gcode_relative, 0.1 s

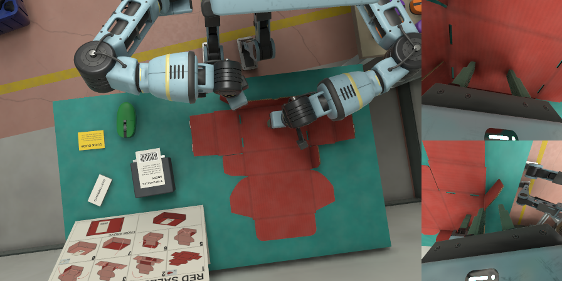R 417 -101 911, 2 16 -99, -95 -30 -7, 30. L 509 55 815, 1 0 -100, -3 -100 0, 71. Base. Camera 603 -208 1869, -6 2 -100, 13 99 1

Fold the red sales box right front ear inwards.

T1 G91 G1 X-10.5 Y2.3 Z-2.9 A0.3 B0.7 C-4.1 S30.1
T2 G91 G1 X0.0 Y0.0 Z0.0 A0.0 B0.0 C0.0 S70.4
